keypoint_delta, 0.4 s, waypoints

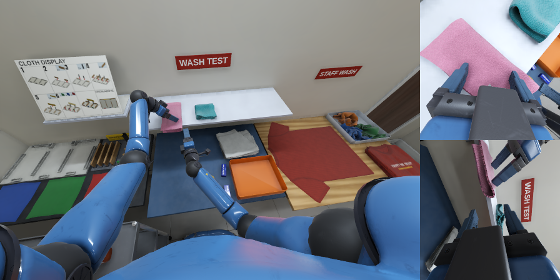R -129 598 502, -26 9 96, -2 -100 9, 60. L -235 577 644, 43 81 38, 66 0 -75, 94. Base. Head -6 52. Camera 1761, 0 79 62, 100 0 0

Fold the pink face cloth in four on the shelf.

R437512503506497505507487501 L500504500497500503503501496 B500500500 E500500
